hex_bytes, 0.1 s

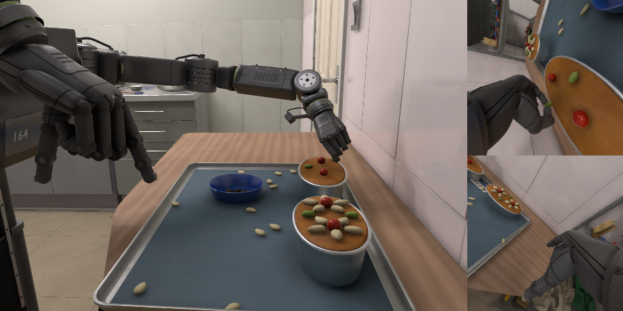R -129 108 322, 0 100 0, 100 0 -7, 61, tips 12 -11 103, 13 89 104, 5 36 62, -8 33 55, -18 33 50. L 241 261 834, 47 88 -8, 16 0 99, 1, tips 15 -28 90, 15 -47 92, 5 -37 56, -8 -35 50, -18 -34 46. Base. Camera 1273, -1 28 96, 100 2 0

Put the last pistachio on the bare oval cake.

8008008008008008003F38008008008008008008008008008008008008008008007FC80380C7DE8027C1FFF800800800800800800800800800800800800800800800800800800
